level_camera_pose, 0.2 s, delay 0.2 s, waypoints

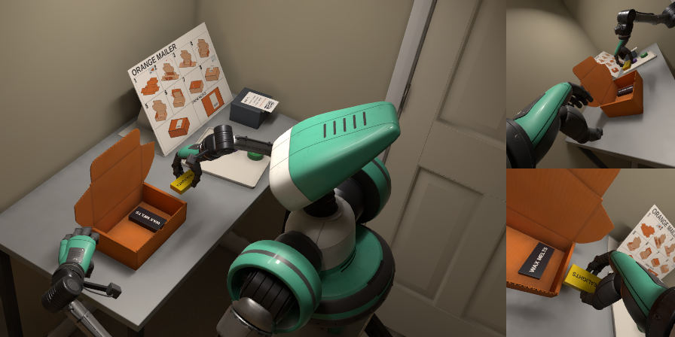R -42 1244 1430, -1 100 0, -76 -1 65, 36, tips 15 20 124, 24 71 125, 6 72 125, -10 42 56, -22 42 50. L -243 1194 1064, 1 82 58, -1 58 -82, 57, tips 14 -11 124, 21 -83 125, 4 -83 125, -12 -84 121, -27 -86 109. Base. Camera 2158, 8 64 77, 99 -12 0
R489811607499600500424499565036t500500500i500500500m500500500r500500500l500500500 L439798516501582558499558418057t500500500i500500500m500500500r500500500l500500500 B500500500

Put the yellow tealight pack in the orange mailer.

R474810587499600500417499556022t502525493i498486496m499488496r499499501l501500501 L439798516501582558498558418057i500499500
